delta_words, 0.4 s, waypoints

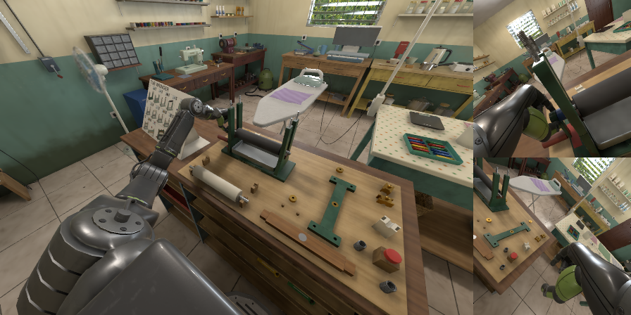R 456 177 -7, 0 100 0, 36 0 93, 25, tips 15 19 124, 15 75 125, 6 43 74, -10 40 66, -21 39 60. L -39 405 662, 31 94 13, -53 29 -80, 9, tips 15 -30 124, 16 -62 125, 7 -45 63, -10 -43 56, -22 -42 51. Base. Head 36 42. Camera 527, 0 67 74, 100 0 0

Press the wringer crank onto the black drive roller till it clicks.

R left 1 tipaway 0 open 1t500500500i499500500m500500500r500500500l501500499 L right 2 up 1 near 2 tipaway 1 tipright 1 open 1t501502500i501498500m500500500r500500500l500500500 B500500500
